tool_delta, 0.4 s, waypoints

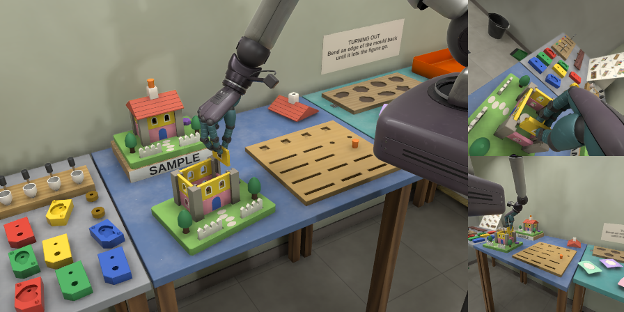R -56 526 903, -1 100 -1, -82 -2 -57, 4, tips 16 36 125, 25 54 126, 7 55 125, -10 42 59, -22 41 53. Base. Camera 671, -2 52 85, 100 4 0

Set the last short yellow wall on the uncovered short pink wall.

R502497506498501502496t501508498i499494498m499497499r500500500l500499501 B500500500
